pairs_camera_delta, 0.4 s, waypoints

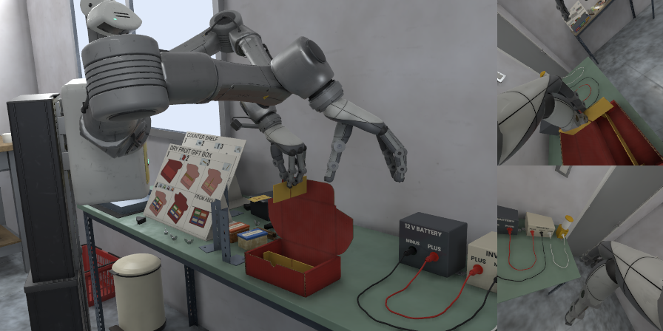R 210 15 962, 5 98 22, 99 -3 -10, 104, tips 9 -10 133, 25 112 135, 7 113 135, -11 113 131. L 107 41 1363, 13 95 27, -68 -12 72, 0, tips 17 -43 134, 25 -57 136, 6 -58 135, -11 -47 60. Base. Camera 613, -5 -98 -22

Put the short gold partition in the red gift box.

R: position x=-1 y=+0 z=+0 thumb thumb_x=+0 thumb_y=+0 thumb_z=+0 index index_x=+0 index_y=+0 index_z=+0 middle middle_x=+0 middle_y=+0 middle_z=+0 ring ring_x=+0 ring_y=+0 ring_z=+0 | L: position x=+5 y=+100 z=+12 rotation rx=-0.4 ry=-0.1 rz=-0.3 thumb thumb_x=-3 thumb_y=-18 thumb_z=-7 index index_x=-2 index_y=+11 index_z=-4 middle middle_x=+0 middle_y=+7 middle_z=-4 ring ring_x=+0 ring_y=+1 ring_z=+0 | base forward=+0 left=+0 turn_left=+0.0
